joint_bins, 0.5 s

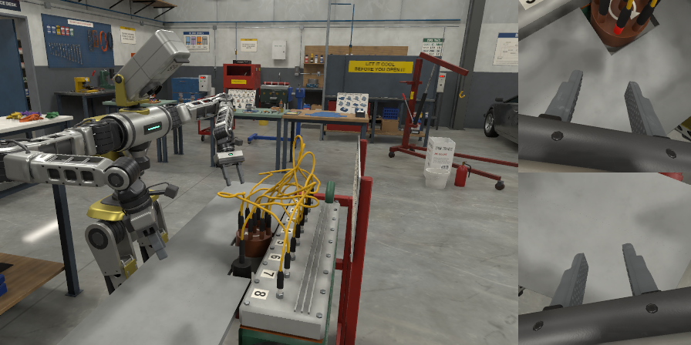R joints 96 95 -98 104 -82 71 154, 391 -452 176, 28 19 -94, 56 -83 0, 40. L joints 110 63 -124 139 60 -46 44, 372 142 162, 40 -37 -83, -69 -73 -1, 49. Torso joints 468. Base. Camera 829 -1159 610, -26 92 -28, 96 27 2

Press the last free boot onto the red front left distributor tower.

128 128 128 128 128 127 128 93 163 145 127 116 215 58 86 133 129 128 128 128
